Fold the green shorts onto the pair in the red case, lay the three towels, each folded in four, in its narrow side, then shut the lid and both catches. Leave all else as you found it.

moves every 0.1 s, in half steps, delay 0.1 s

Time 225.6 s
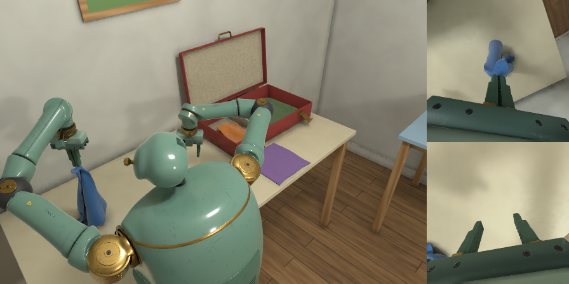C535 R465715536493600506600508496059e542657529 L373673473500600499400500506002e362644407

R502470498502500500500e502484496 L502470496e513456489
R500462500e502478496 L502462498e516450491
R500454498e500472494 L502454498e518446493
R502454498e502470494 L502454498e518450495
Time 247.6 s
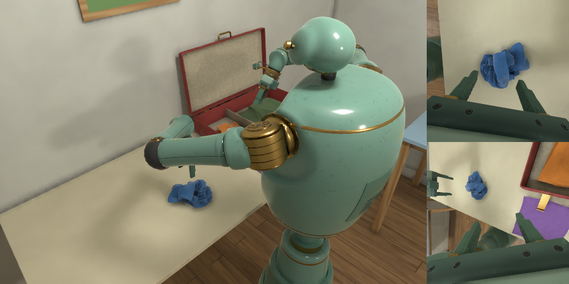C535 R541671568455586475532541585068e636620566 L464713506500600500436501577075e456638437

hold
hold
L502514496502494504497
L502528494506488508494
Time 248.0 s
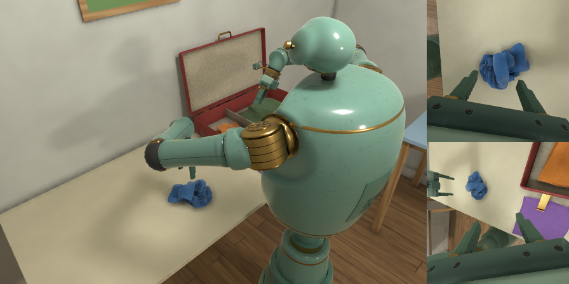C535 R541671568455586475532541585068e636620566 L464714506500600500435500576075e456638437

L502538492509484510500
L502544492509480510496
L500548492511478513500
L498552494513476515495
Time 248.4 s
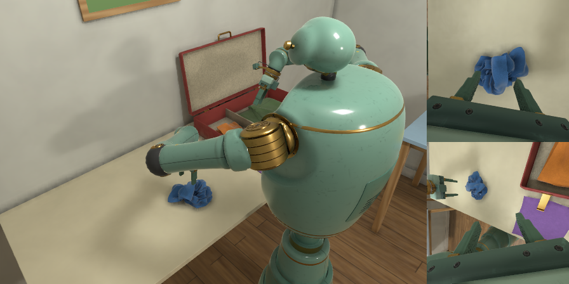C535 R541671568455586475532541585068e636620566 L464722504493600505427491567065e457643435

L498552494513474515500
L498548496511476515500
L498548498507486510500
L496544500504496504500
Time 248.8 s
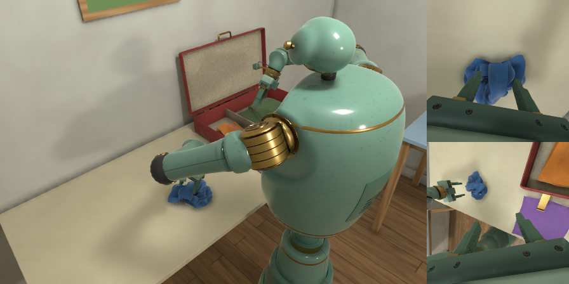C535 R541671568455586475532541585068e636620566 L464734503480597511417477551060e460650433

L494540502
L492534506
L492528506
L494520504
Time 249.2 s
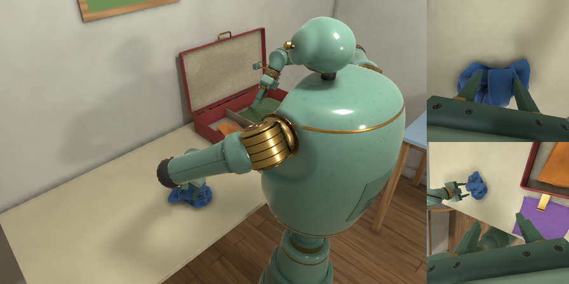C535 R541671568455586475532541585068e636620566 L462743504478597512416475549060e464654435

L498510502
hold
hold
L500500500500500500490
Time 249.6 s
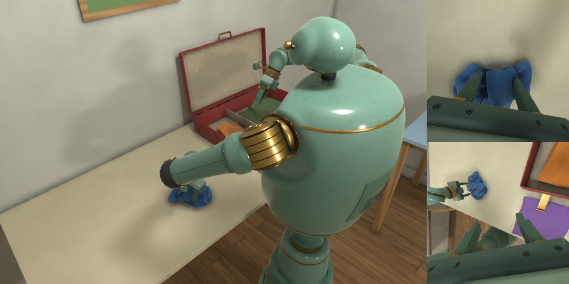C535 R541671568455586475532541585068e636620566 L462746505478597512417475549060e465656436

hold
hold
hold
L500498498500500500490
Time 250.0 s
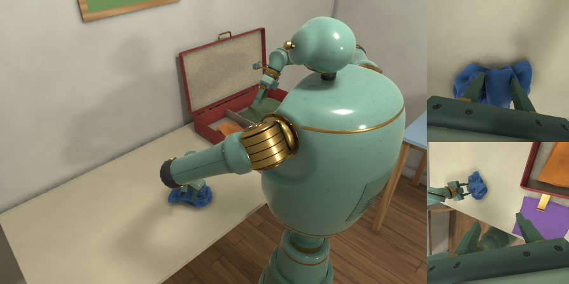C535 R541671568455586475532541585068e636620566 L461746505478597512417475549050e465656436

hold
hold
L500500500
L500500500500500500490
L500500500
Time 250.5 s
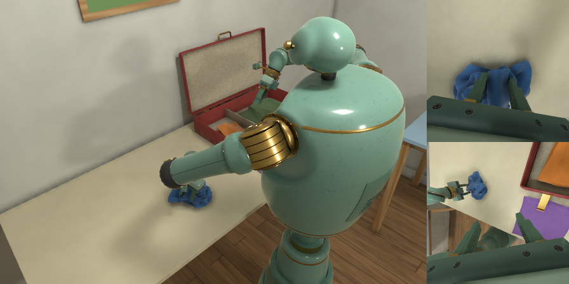C535 R541671568455586475532541585068e636620566 L461746504478597512417475549040e465656436

hold
hold
L500500500500500500490
hold
hold
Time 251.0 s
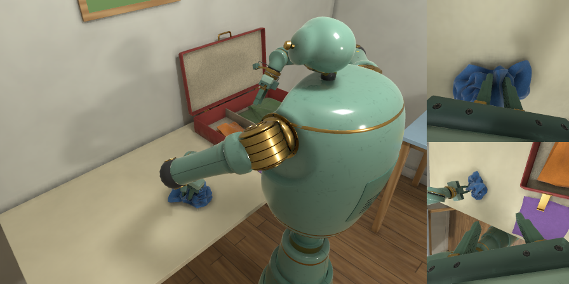C535 R541671568455586475532541585068e636620566 L461746505478597512417475549020e465656436

hold
L500498500500500500490
hold
hold
L500500498500500500495
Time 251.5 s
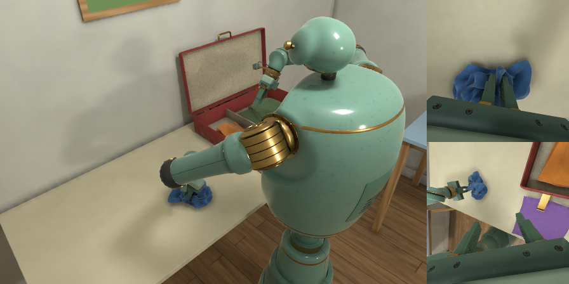C535 R541671568455586475532541585068e636620566 L461746505478597512417475549010e465656436

L500500498500500500495
hold
hold
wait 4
R496502496502496504500 L504488504500500498500
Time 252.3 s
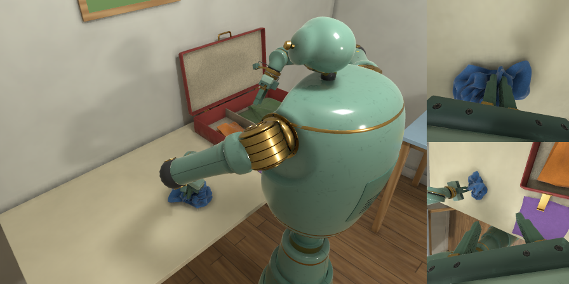C535 R541671568455586475532541585068e636620566 L461746504478597512417475549007e465656436

R494506494502494506500 L506474508498500496500
R492506492504492508500 L508468508
R492508492504492508500 L509464510498500496500
R492508492503492510500 L507460510496500494500
